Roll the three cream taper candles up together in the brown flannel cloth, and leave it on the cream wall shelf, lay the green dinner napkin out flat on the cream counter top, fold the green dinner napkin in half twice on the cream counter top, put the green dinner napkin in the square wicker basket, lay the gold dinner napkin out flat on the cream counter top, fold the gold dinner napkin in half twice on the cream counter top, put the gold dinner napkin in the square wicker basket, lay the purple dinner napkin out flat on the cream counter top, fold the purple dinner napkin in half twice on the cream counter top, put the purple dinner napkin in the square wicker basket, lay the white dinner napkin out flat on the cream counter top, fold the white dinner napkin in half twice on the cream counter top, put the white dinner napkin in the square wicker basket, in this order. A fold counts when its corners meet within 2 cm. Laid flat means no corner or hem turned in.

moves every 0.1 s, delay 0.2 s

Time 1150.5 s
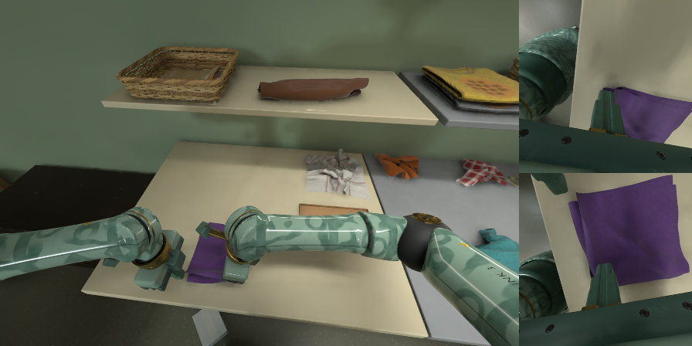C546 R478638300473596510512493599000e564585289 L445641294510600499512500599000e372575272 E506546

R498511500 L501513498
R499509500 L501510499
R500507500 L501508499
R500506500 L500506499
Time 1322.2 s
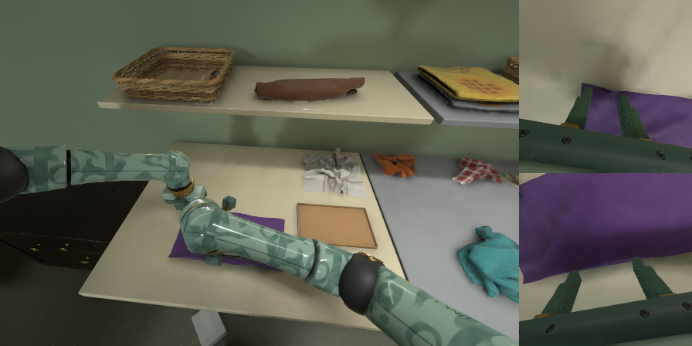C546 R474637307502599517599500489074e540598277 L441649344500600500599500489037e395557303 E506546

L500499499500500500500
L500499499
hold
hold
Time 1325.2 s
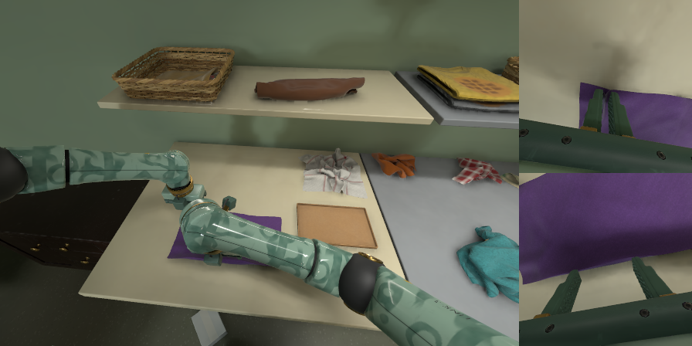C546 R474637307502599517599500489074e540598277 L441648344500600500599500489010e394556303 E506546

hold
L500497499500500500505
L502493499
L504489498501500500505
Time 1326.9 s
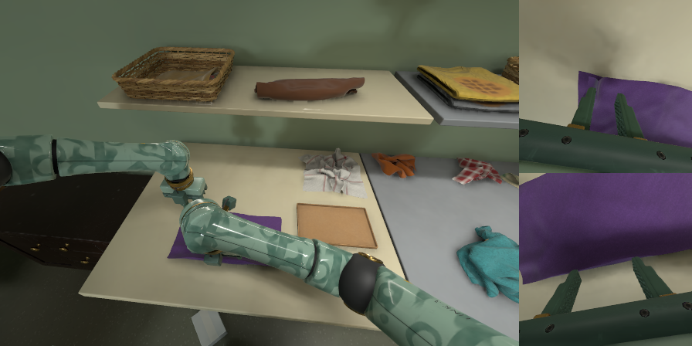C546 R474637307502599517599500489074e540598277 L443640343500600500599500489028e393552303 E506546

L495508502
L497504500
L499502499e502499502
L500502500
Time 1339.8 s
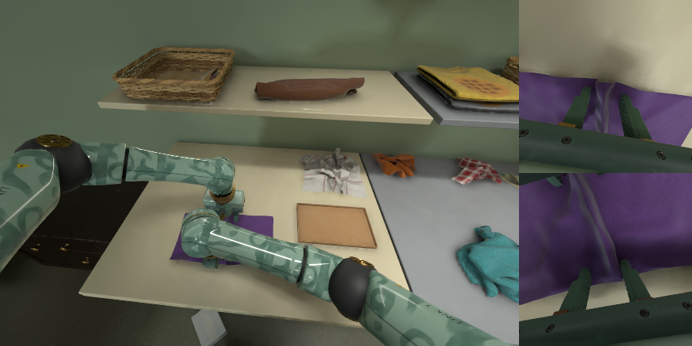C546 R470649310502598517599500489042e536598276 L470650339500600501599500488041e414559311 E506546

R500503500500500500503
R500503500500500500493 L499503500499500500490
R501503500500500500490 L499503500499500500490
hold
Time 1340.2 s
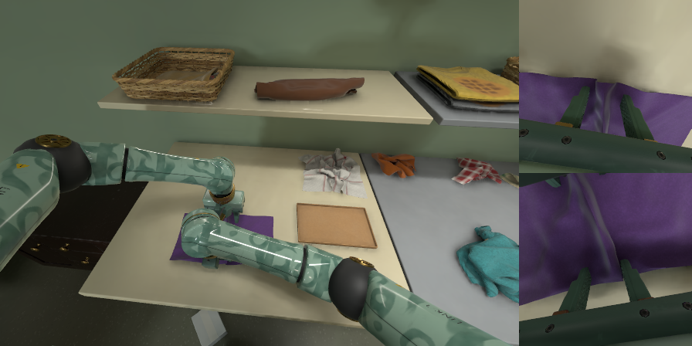C546 R470649310502598517599500489045e536598276 L470650339500600501599500488045e414559311 E506546

L500503500500500500503
R501503500500500500493 L500503500500500500493
L499503499500500500490
hold
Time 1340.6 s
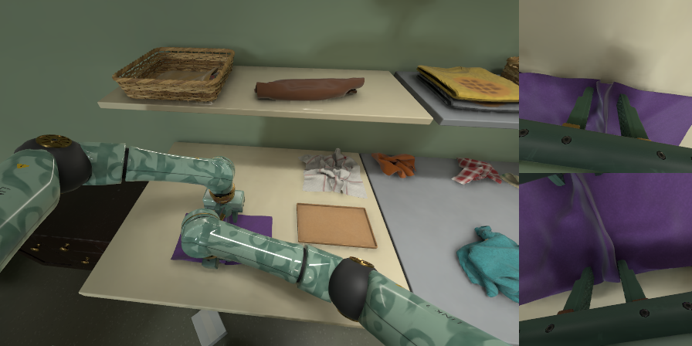C546 R470649310502598517599500489035e536598276 L470650339500600500599500488038e414560311 E506546

L499503500500500500503
R501503500500500500492 L499503500500500500493
L499503500500500500490
hold
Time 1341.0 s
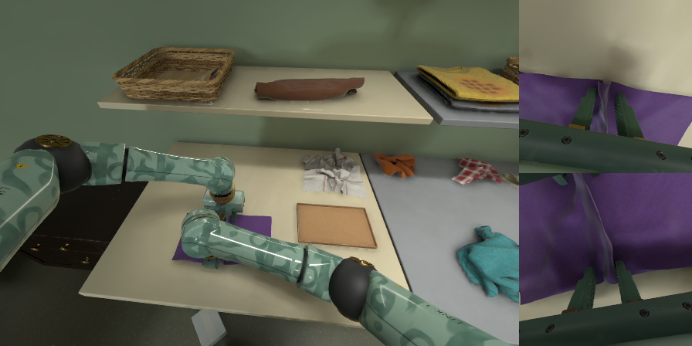C546 R470649310502598517599500489029e536599275 L470650339500600500599500488029e414560311 E506546

L499503500500500500504
R500503500500500500493 L499503499500499500495
hold
hold
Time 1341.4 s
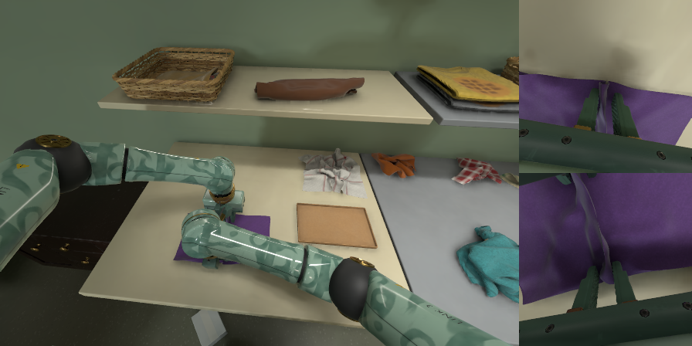C546 R470649310502598518599500489021e536599276 L470650339500600501599500488022e414560311 E506546

L500503500
R501503499499500500493 L500503500499500500492
R501503499499500500493 L499503500499500500492
hold
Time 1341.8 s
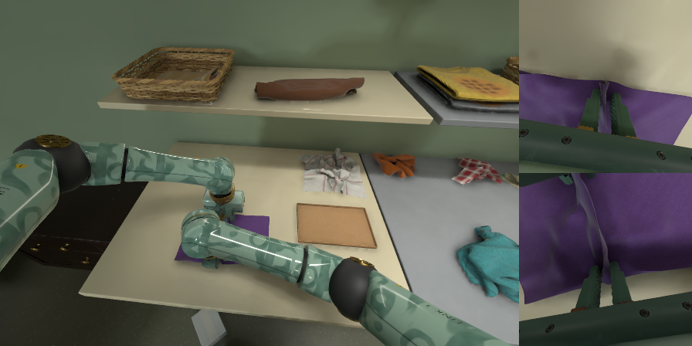C546 R470649310502598518599500489015e536599276 L470650339500600501599500489015e414559311 E506546

hold
hold
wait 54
R500503500500500500504 L500503500500500500504
hold
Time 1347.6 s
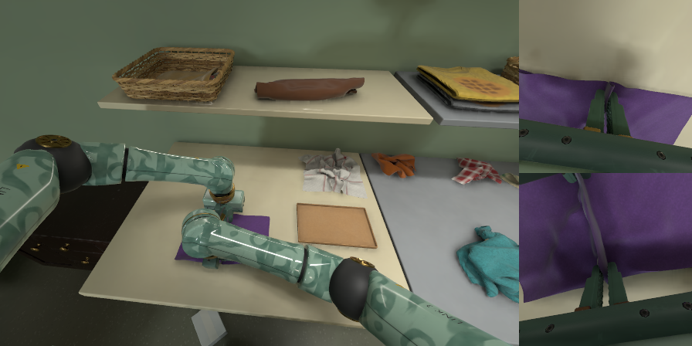C546 R470649310502598517599500489009e536599275 L470650339500600500599500489006e414560311 E506546

R501503499500501500507 L499503500500500500509
hold
R501503500499500500509 L499503500500500500510
hold
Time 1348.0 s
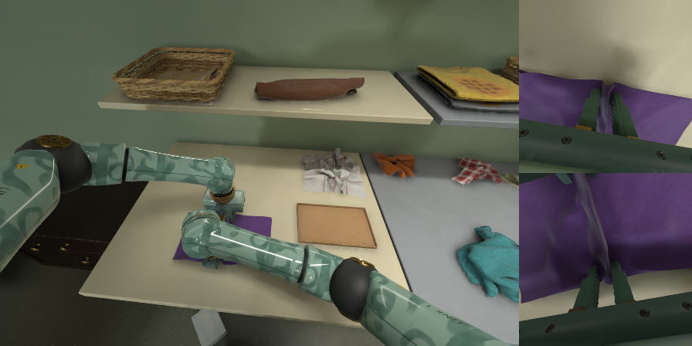C546 R470649310502598518599500488018e536599275 L470650339500600500599500489018e414560311 E506546

R501503500500500499510 L499503500500500500509
hold
R501503500500500500509 L498503500500500500510
hold
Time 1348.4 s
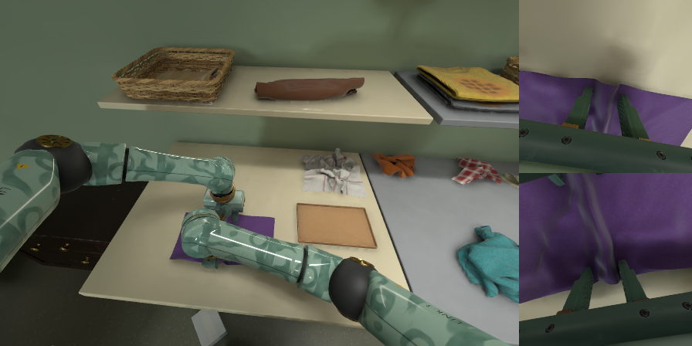C546 R470649310502598517599500489037e536599275 L470650339500600500599500489037e414560311 E506546

R501503500500500500510 L499503500500500500509
hold
hold
hold
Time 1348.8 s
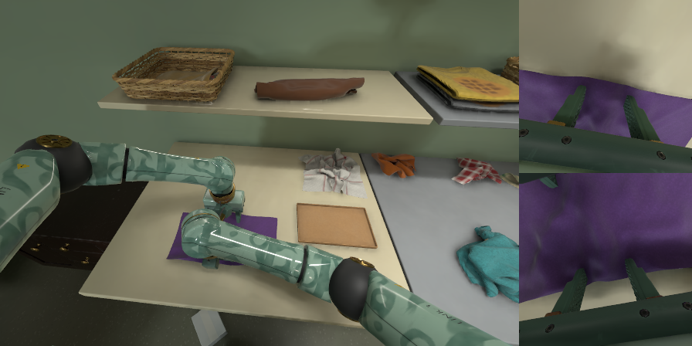C546 R470649310502598518599500489055e536599275 L470650339500600500599500489055e414560311 E506546

R500503500500500500509 L499503499500500500510
hold
R501503500499500500510 L499503500500500500509
Le501498501
L498503500
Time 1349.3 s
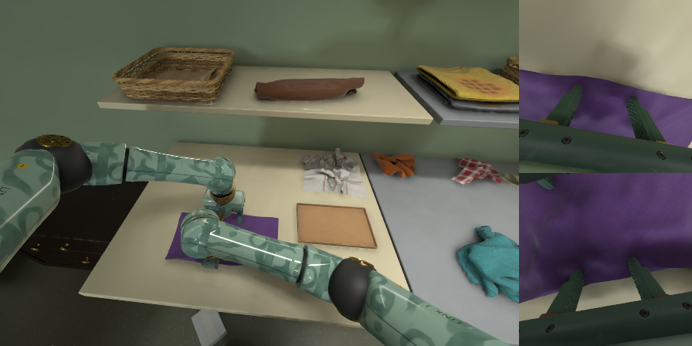C546 R470649310502598518599500489073e536599275 L470650339500600501599500489073e414560311 E506546

hold
hold
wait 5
R501502500500500500503 L499503500500500500503
R501502500500500500503
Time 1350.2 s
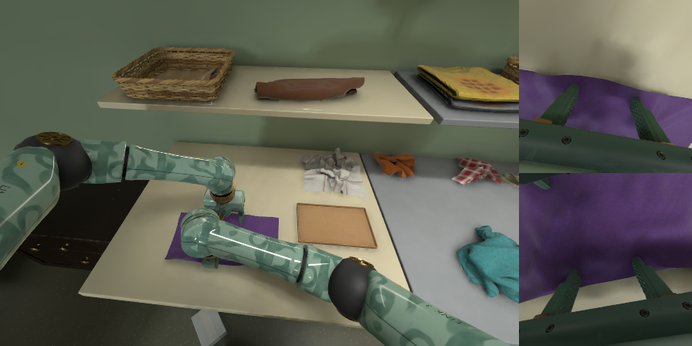C546 R470649310502599517599500489074e536598275 L470650339500600501599500489073e415558312 E506546

hold
R501503500500500500497
hold
hold
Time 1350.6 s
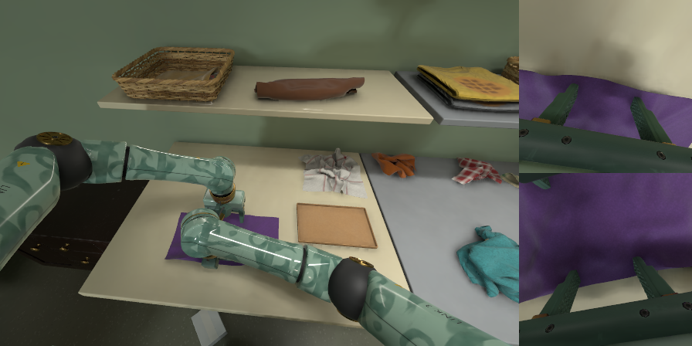C546 R470649310502599517599500489075e536598275 L471650339500600501599500489076e415558312 E506546

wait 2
R501500500 L498500499
R501497500500501500503 L498497499
R501493500 L499493500500500500497
R500489499500500500490 L500490500500500500490
R500489500500500500486 L500491500500500500489
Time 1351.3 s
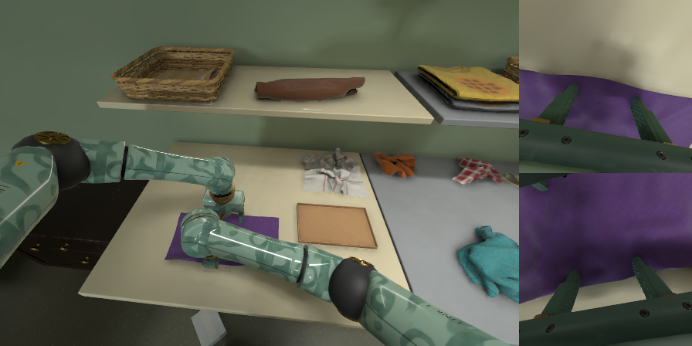C546 R470649310502599517599500489075e536598275 L470649339500600500599500489076e414558311 E506546

R500491500500500500482 L500493499500500500482
R500493500 L500495499
R500495499 L500497500
L500498500
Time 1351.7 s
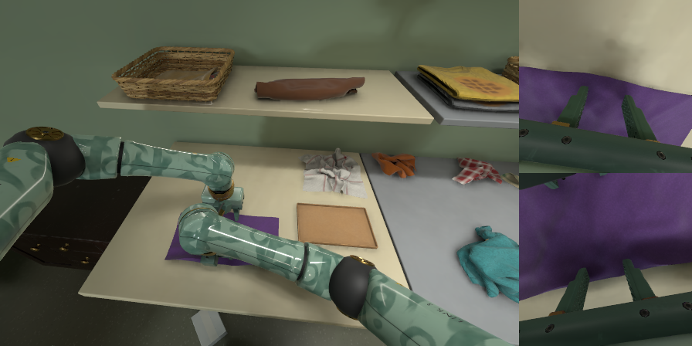C546 R470644310502599517599500489048e536598276 L470646339500600501599500489048e413556311 E506546

hold
hold
hold
R500502499 L500502499
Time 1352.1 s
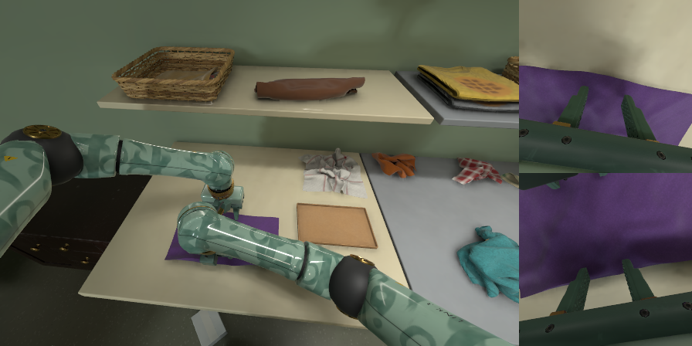C546 R470643309502599517599500489048e536598276 L470645339500600501599500489048e413555311 E506546

R500505499 L500504498
R499508498 L500505498
R499509498 L499506498
R499508498 L499508498
R500508499 L500508499
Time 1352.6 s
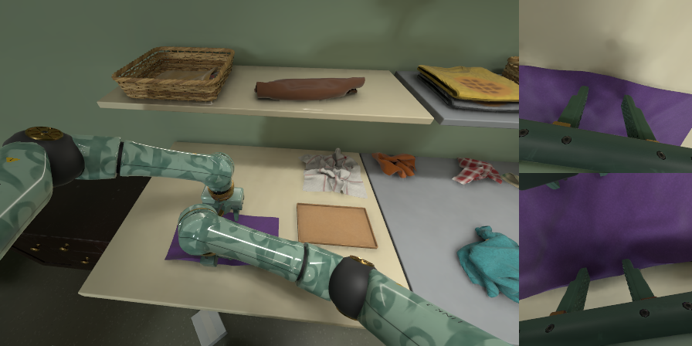C546 R470645309503599517599499489048e536598275 L470646339500600501599500489048e413556311 E506546

R501507500 L501507500
R501506500 L501505500
R500503499
L500503499
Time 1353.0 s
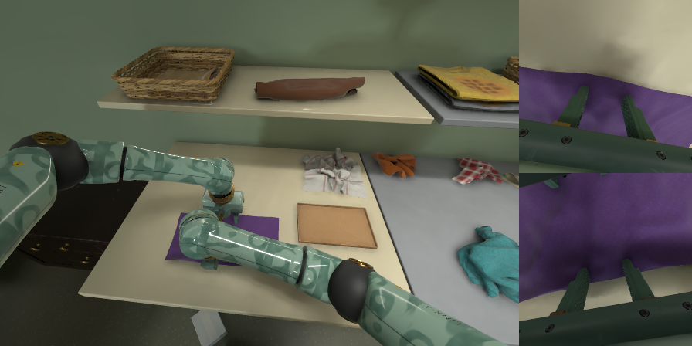C546 R470649309503598517599499489048e536599275 L470650338500600500599500489048e414558311 E506546

hold
hold
R500502499500500500490 L500503499499500500490
R500502499500500500490 L500503499499500500490
hold
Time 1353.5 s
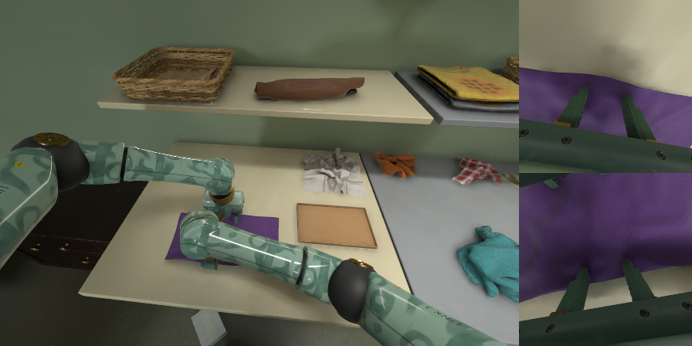C546 R470649309502598517599500489048e536599275 L470650339500600501599500489048e414559311 E506546

R500503500500500500504 L500503499500500500503
R500503500500500500496 L499503499500500500495
L499503499500500500490
hold
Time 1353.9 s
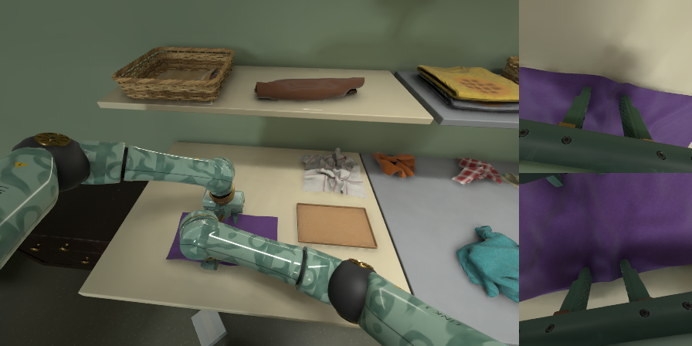C546 R470649309502598518599500489041e536599275 L470650339500600500599500489041e414559311 E506546

L500503500500500500504
R501503500499500500490 L500503500500500500495
R501503500499500500490 L500503499499500500490
R501502500500500500504 L499503499
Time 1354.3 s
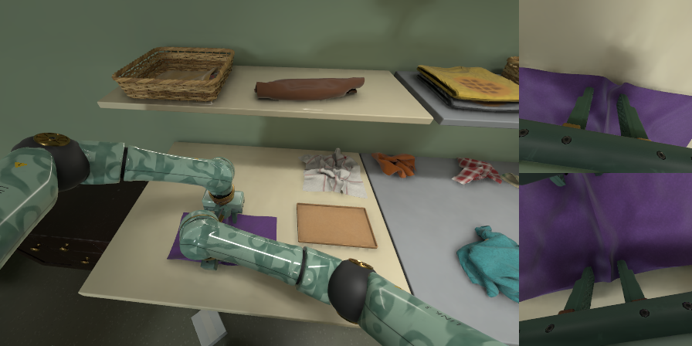C546 R470649309502598518599500489025e536599275 L470650339500600501599500489035e414559311 E506546

L499503500500500500503
hold
hold
R500503499500500500490 L499503499500500500490
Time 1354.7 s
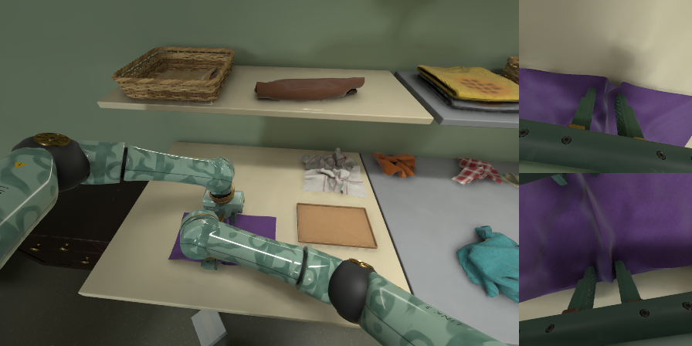C546 R470649309502598517599500489028e536599275 L470650339500600500599500489028e414559311 E506546

R500503499500500500490 L499503499500500500490
hold
R500503500499500500503 L500503499500500500504
R500503500499500500495 L500503499500500500496
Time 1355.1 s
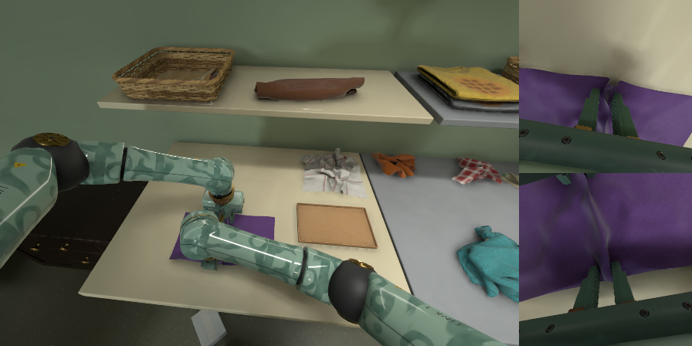C546 R470649309502598518599500489018e536599275 L470650339500600501599500489018e414559311 E506546

R501502499500500500500
R501502499
hold
hold
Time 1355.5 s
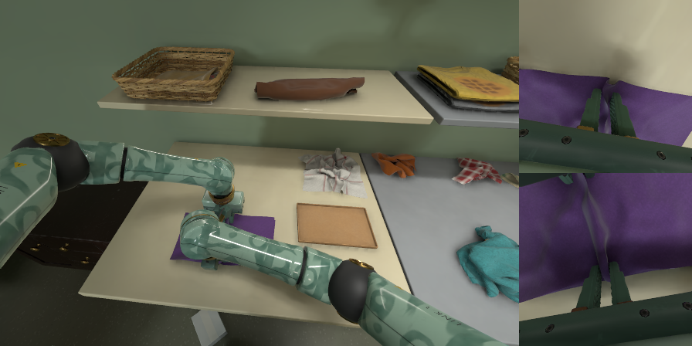C546 R470649309502598517599500489014e536599275 L470650338500600501599500489015e414559311 E506546

R500503500500500500495 L499503500499500500493
L499503500499500500493
hold
hold
R500503500500500500495
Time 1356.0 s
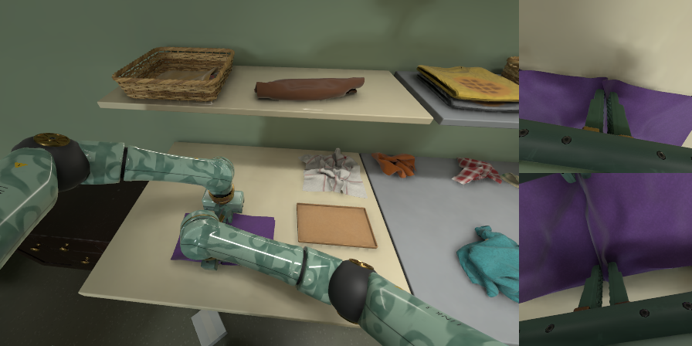C546 R470649309502598518599500489010e536599275 L470650339500600500599500488007e414559311 E506546

R500503500500500500495
hold
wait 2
R500503500499500500490
hold
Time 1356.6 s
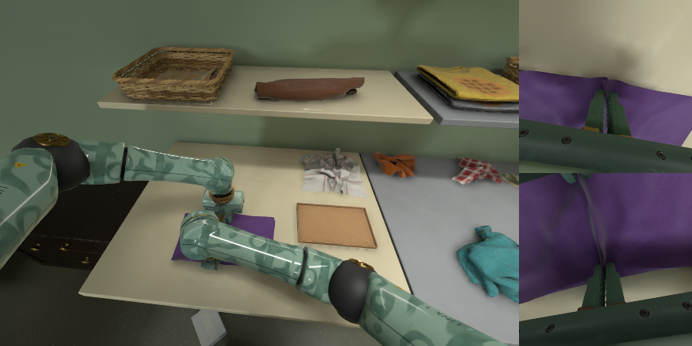C546 R470649309502598518599500489004e536599275 L470650339500600500599500488007e414559311 E506546

hold
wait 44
R500499499500499500500 L500499499500499500500
R500495500 L500495499
R500487500500499500500 L500488500500499500495
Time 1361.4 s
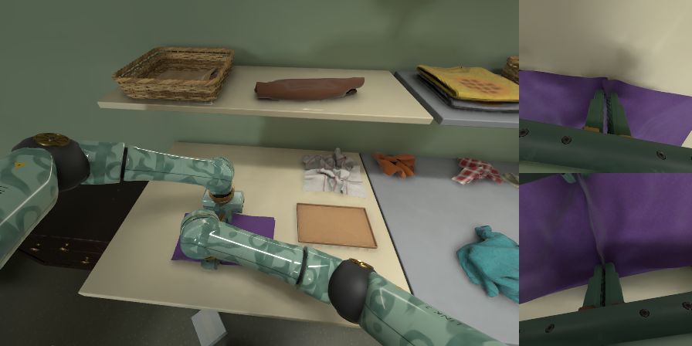C546 R470649309502599517599500489003e536599275 L470650339500600500599500488007e414559311 E506546

R500481499500498500500 L500482500500498500500
R501479499500498500500e501494507 L500479499500498500500
R501478500500498499500 L500478499500498500500
R501477501500497499500 L499477499500497499500
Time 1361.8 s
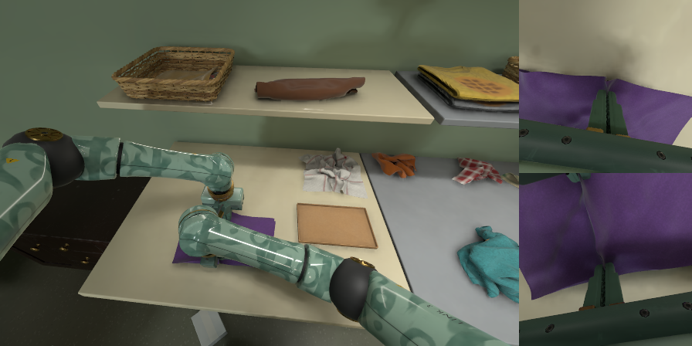C546 R470644309501599517600500491002e536598275 L470645338500600500600500491002e413556311 E506546

R500476499500496499500 L499475499500496499500
R501474499500496499500e501487512 L498473498500496499500
R502473498500496498500e503479519 L498472498500496499500
R504473499500495498500e505474522 L497472499500496499500
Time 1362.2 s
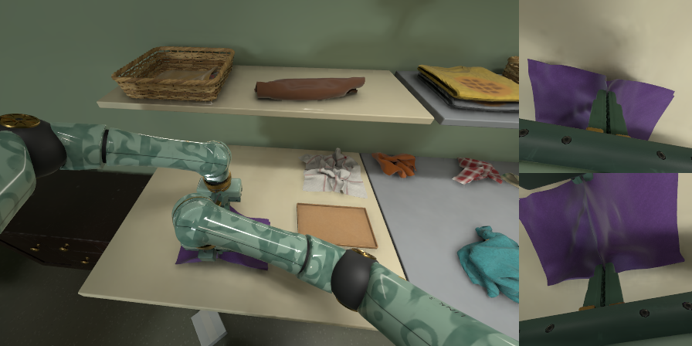C546 R470634309501598517600500495002e536595278 L470635338501600500600499495002e409550311 E506546

R504473499500494498500e506471523 L496473499499494498500
R505471499500491497500e508466525 L494471499499490498500
R507471500499487497500e509468521 L492471499500487498500e488479494
R509473502499485497500 L492473499500485498500
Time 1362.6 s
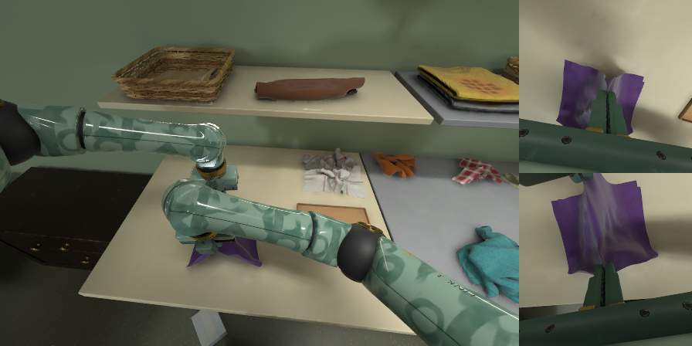C546 R471622309502598518600497503002e539585287 L468623338503600501600497502002e405542310 E506546

R509478503500484497500e510480511 L491478499500483498500
R508485505501483497500e510483510 L491485500501483497500
R508491506501484497500 L492491501501485497500
R508493507501485497500 L493493502501486497500
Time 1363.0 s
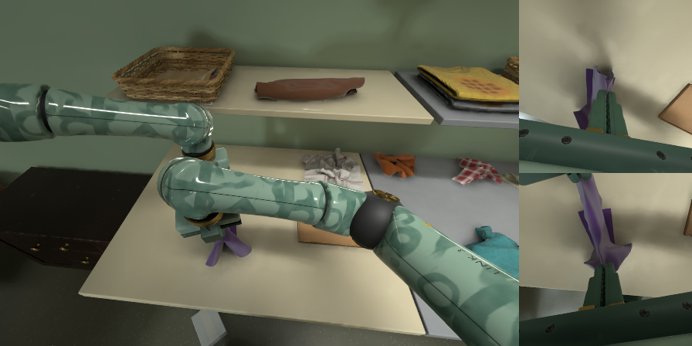C546 R474611309502598519597493524002e543574294 L465612337506600502597493524002e399534307 E506546

R508494508502486497500 L493494501502485497500
R507495509502485497500 L493495501502485498500
R507496510502485497500 L493496502502485498500
R507497511502485497500e505507497 L494497502501485497500
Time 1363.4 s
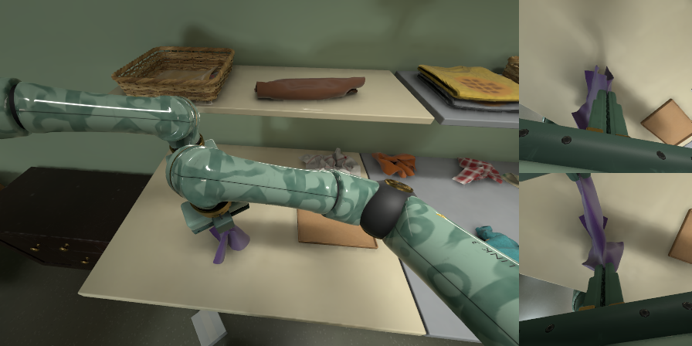C546 R478607312502598521588488545002e546571296 L462608338510599506588488545002e394532303 E506546

R507497511502486497500 L494497501501486497500
R506498511502486497500e506502500 L495497501502486497500
R506499512502486498500e508498502 L496498501502486497500
R505499513503486498500 L497499502503486498500
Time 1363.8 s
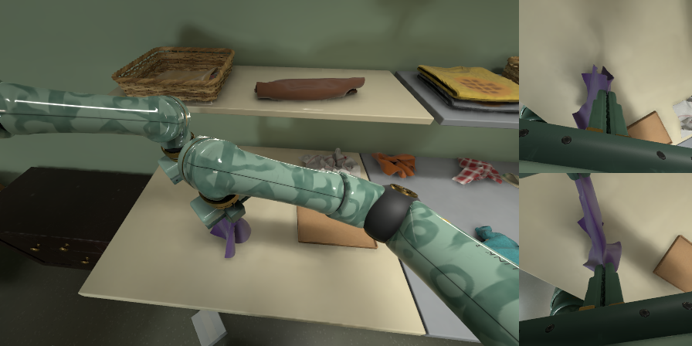C546 R481606317501597524575484564002e549573295 L459607339512599511576484563002e391532301 E506546

R505499514504487498500 L497500502503487499500
R505499514504487498500 L497500502503487498500
R505499515503487499500 L498499503503487498500
R505500516503487499500 L498499504504487499500
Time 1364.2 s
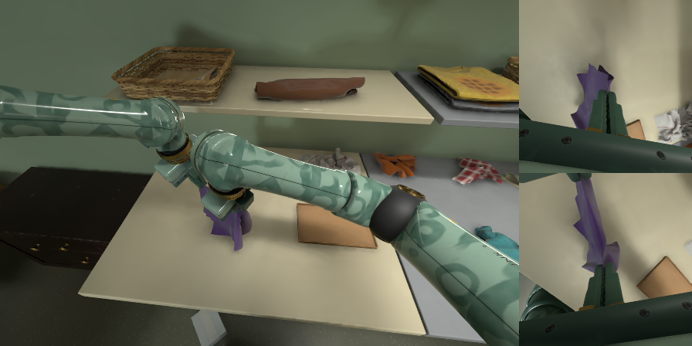C546 R483606323499596528560478577002e551574295 L457606340512598517560479577002e389531300 E506546

R505500517504487498500 L498500505504487499500
R504500518504487498500 L498500506503487498500e502497500
R503500517504488499500e501503499 L498500506503488498500e503496501
R504500518504488499500e502507496 L499500507503488498500
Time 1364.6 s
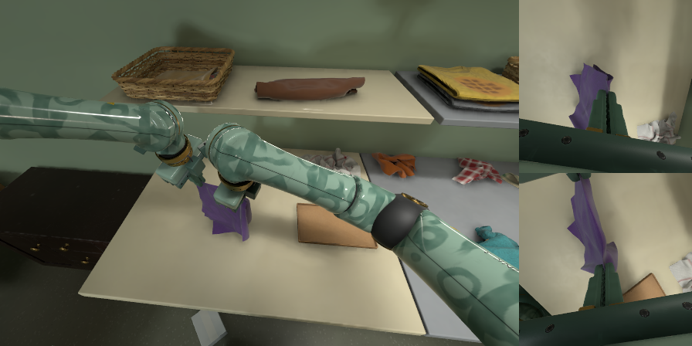C546 R485606330496595531543473586002e553577294 L456606342511596525543473586002e388531299 E506546

R504500518504488499500 L500500506503488499500
R503501518503489499500 L500501506503489499500
R502501518503490499500 L500500508503490499500
R502501520504492499500 L500501512504492499500
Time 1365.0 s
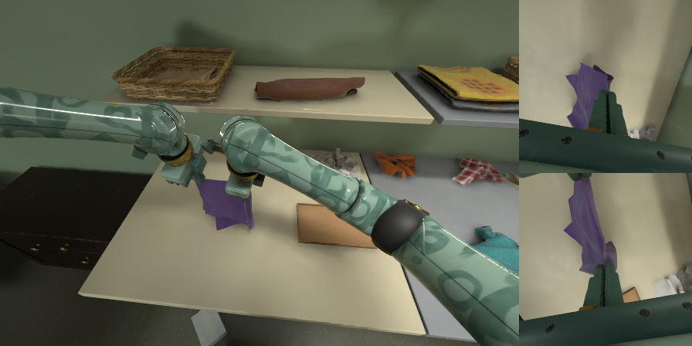C546 R487606338491593535526468591002e554580292 L456607345508595530526469591002e390529300 E506546

R503502522504493499500 L501502514504493499500
R502502520504495499500 L502503514504495499500
R501502515503496500500 L501502513503496500500
R501501508502498500500 L500500507502498500500
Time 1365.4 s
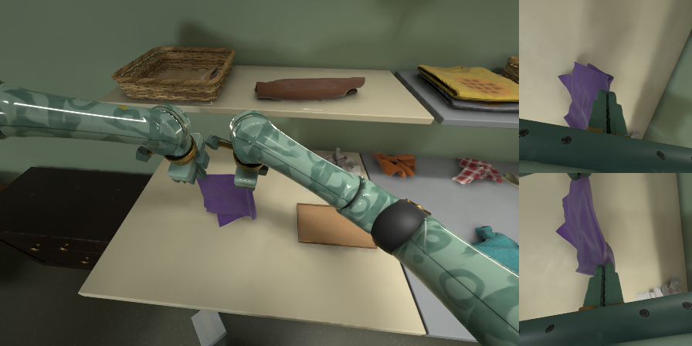C546 R488607347488592538514464592002e554579293 L456607350505593536514464592002e392530302 E506546

hold
R500499499
L500500499
hold
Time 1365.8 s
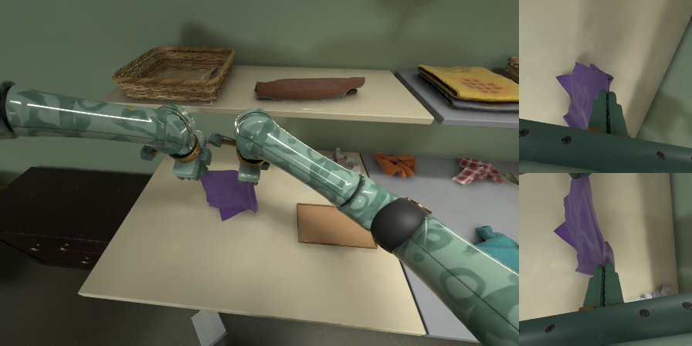C546 R489607351488591540510461591002e554579293 L456608353504592539511461591002e394531303 E506546

hold
hold
hold
hold
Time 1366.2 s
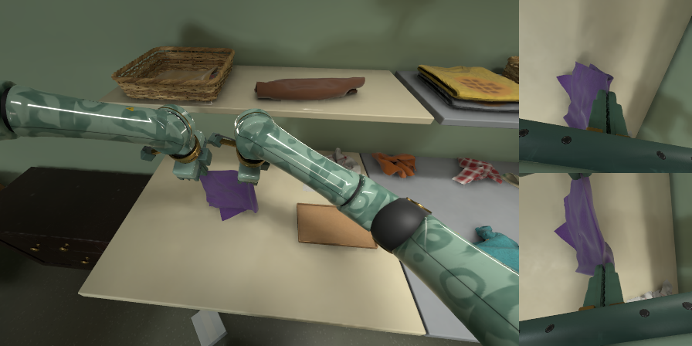C546 R489607351488591540511461591002e554579293 L456608353504592539511461591002e394531303 E506546

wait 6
L500499499500500500513
hold
hold
hold
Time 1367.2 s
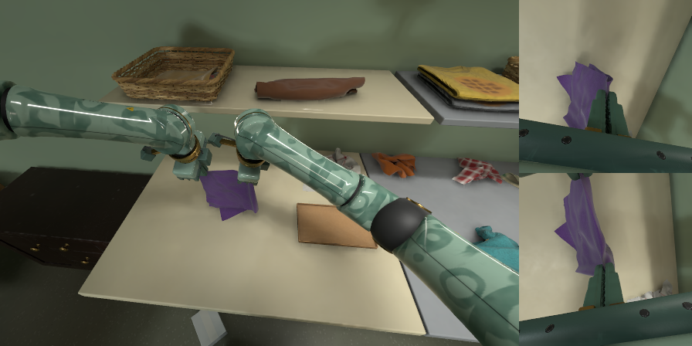C546 R489607351488591540511461591002e554579293 L456608353504592539511461591015e394531303 E506546

L500500500500500500515
hold
hold
hold
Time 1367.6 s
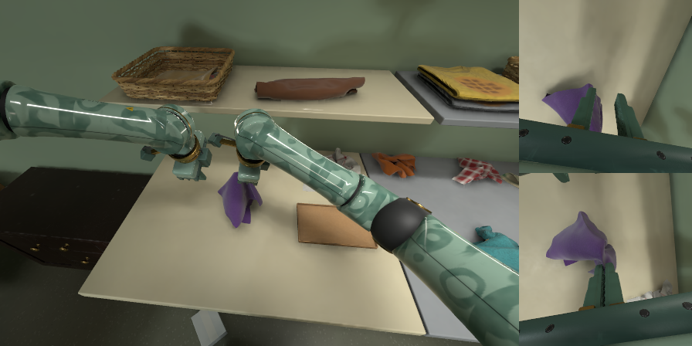C546 R489607351488591540511461591002e554579293 L456608353504592539511461591030e394531303 E506546

L498497499500500500503
L494494498
R500498498 L489489497500500500504
R500496496500501501500 L483486496
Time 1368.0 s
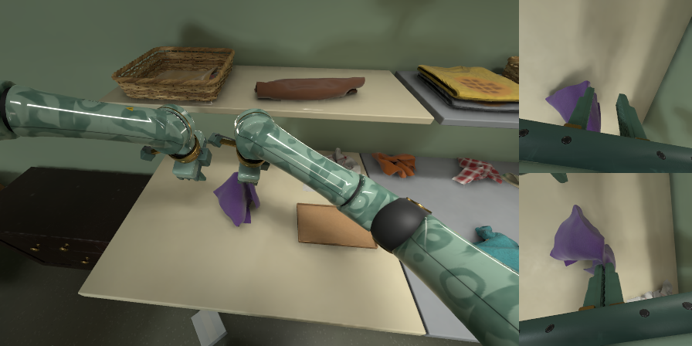C546 R489607351488591540511461591002e554579293 L456608353504592539511461591033e393531303 E506546

R500495496499502501500 L485487496e484501488
Le487517493
Le492528498
L500501500e495531499
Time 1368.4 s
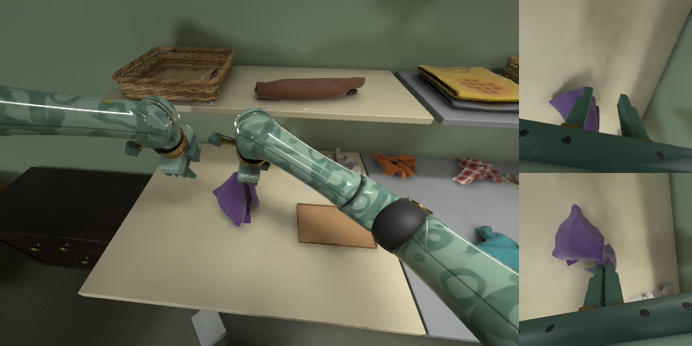C546 R489606350487591540512462592002e555579293 L450603352505592539511461591037e387530298 E506546

Le496530498
Le497531497
Le498531497
Le500530497
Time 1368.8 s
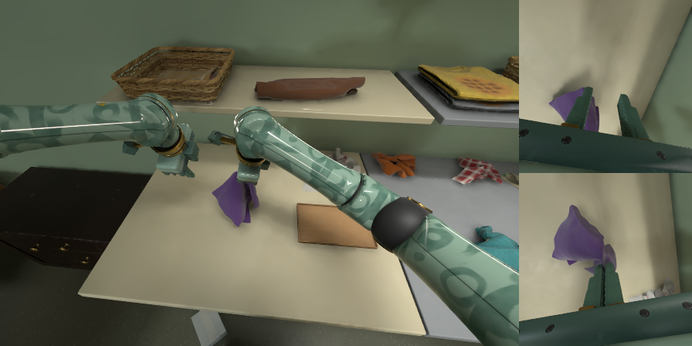C546 R489606350487591539513462592002e554579293 L450603352504592539511461592037e384542297 E506546

Le502531497
Le504531496
Le506531496
Le508531496
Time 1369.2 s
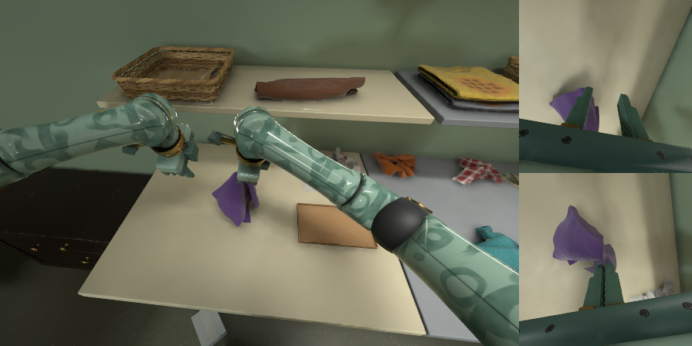C546 R489606350487591539513462592002e554579293 L450602352504592539511461592037e384555296 E506546

L500500500500499500500e510533496
Le513533495
Le516533495
R500497497 L497499498501500500503e512527494
